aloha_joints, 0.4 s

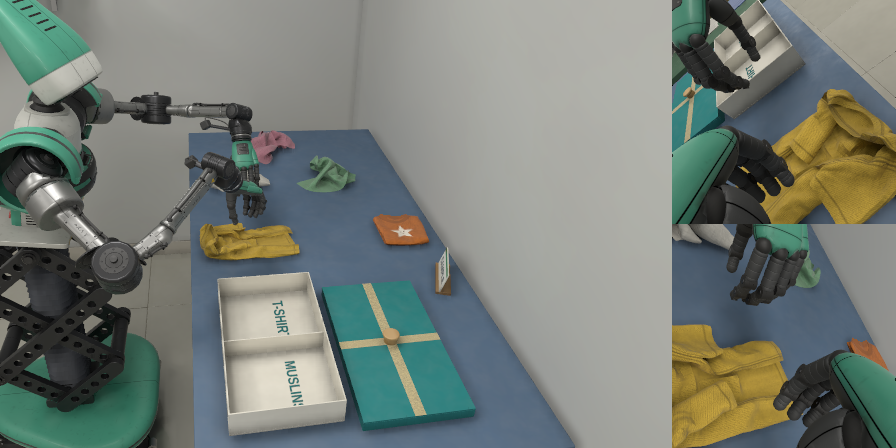R joints 57 45 -38 110 69 -79 -3, 511 -123 160, 1 0 -100, 64 77 0, 37, tips 15 21 124, 21 73 126, 4 73 125, -12 73 122, -28 75 109. L joints 75 40 -61 90 97 -76 -44, 519 80 135, 0 -1 -100, -5 100 -1, 37, tips 15 -21 124, 21 -73 125, 4 -73 125, -12 -74 122, -28 -75 109. Torso joints 230. Base. Camera 428 -1508 990, 21 83 -52, 98 -20 7
[1.302, 0.696, -1.062, 1.576, 1.698, -1.318, -0.765, 0.39, 0.015, -0.021, 0.124, 0.021, -0.073, 0.125, 0.004, -0.073, 0.125, -0.012, -0.074, 0.122, -0.028, -0.075, 0.109, 0.990, 0.780, -0.671, 1.926, 1.208, -1.383, -0.045, 0.39, 0.015, 0.021, 0.124, 0.021, 0.073, 0.126, 0.004, 0.073, 0.125, -0.012, 0.073, 0.122, -0.028, 0.075, 0.109, 0.230, 0.000, 0.000, 0.000]

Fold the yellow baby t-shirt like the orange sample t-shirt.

[1.302, 0.696, -1.062, 1.575, 1.698, -1.318, -0.766, 0.39, 0.015, -0.020, 0.124, 0.021, -0.073, 0.125, 0.004, -0.073, 0.125, -0.012, -0.073, 0.122, -0.028, -0.076, 0.109, 0.884, 0.874, -0.626, 1.990, 1.330, -1.337, -0.215, 0.39, 0.015, 0.020, 0.124, 0.021, 0.073, 0.126, 0.004, 0.073, 0.125, -0.012, 0.074, 0.122, -0.028, 0.075, 0.109, 0.230, 0.000, 0.000, 0.000]
